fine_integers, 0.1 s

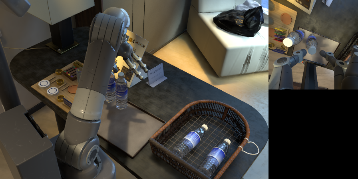R 520 355 1020, 2 -4 -100, 50 -86 4, 43, tips 0 -34 176, 30 119 161, 0 32 178, -30 117 163. Base. Camera -201 -585 1934, 49 57 -66, 77 -64 2
51967,35491,102000,29938,8055,207,4270,0,-3446,17567,3034,11938,16100,0,3153,17803,-3034,11736,16338,0,0,0

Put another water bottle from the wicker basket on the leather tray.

53930,31628,103235,29940,7458,188,4333,0,-3475,17555,3034,12381,15807,0,3137,17793,-3034,12403,15777,-2,0,0
